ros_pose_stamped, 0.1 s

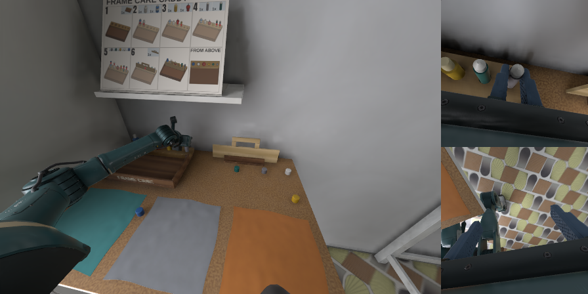R 255 -352 180, 0 1 -100, 0 -100 -1, 110. L 663 389 82, 76 11 -64, 14 -99 -1, 19. Base. Head 18 33. Camera 114 28 473, 80 26 -55, 31 -95 0
right_pose: {position: {x: 0.2553, y: -0.3519, z: 0.1803}, orientation: {x: -1.000, y: 0.000, z: 0.001, w: 0.004}}
right_gripper: {position: 0.1100}
left_pose: {position: {x: 0.6630, y: 0.3892, z: 0.0816}, orientation: {x: -0.903, y: -0.061, z: -0.425, w: 0.035}}
left_gripper: {position: 0.0188}
base: {forward: 0.0000, left: 0.0000, turn_left: 0.000}
head: {pan: 0.314, tilt: 0.578}

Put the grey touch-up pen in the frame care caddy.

left_pose: {position: {x: 0.6630, y: 0.3892, z: 0.0761}, orientation: {x: -0.903, y: -0.061, z: -0.425, w: 0.035}}
left_gripper: {position: 0.0134}
